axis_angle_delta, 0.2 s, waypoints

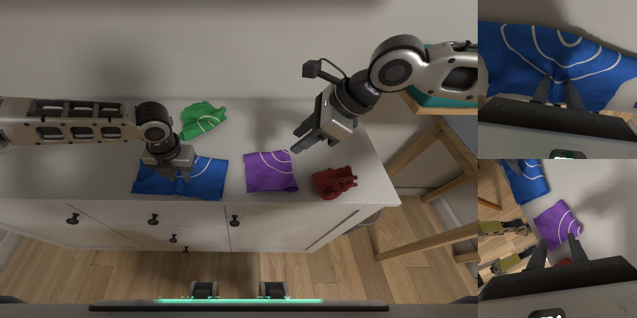R 406 -134 951, 12 41 -91, 96 -28 0, 40. L 387 162 814, 1 0 -100, -8 -100 0, 30. Base. Head 0 54. Camera 112 0 1285, 58 0 -81, 0 -100 0

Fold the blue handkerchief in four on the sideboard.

right position: 0.0 0.0 0.0
left position: 0.0 0.0 -0.2
